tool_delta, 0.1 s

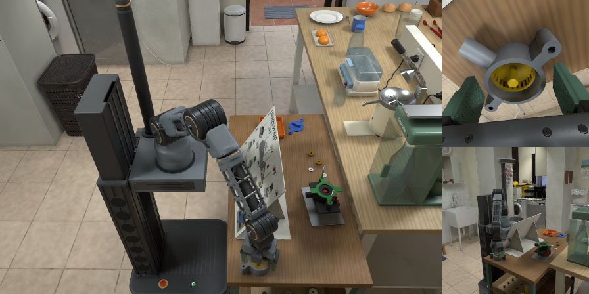R 83 1037 568, 1 100 0, 94 -1 -35, 88. Base. Camera 1964, -3 69 73, 100 4 0

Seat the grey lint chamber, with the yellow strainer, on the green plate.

R501499509500500500500 B500500500
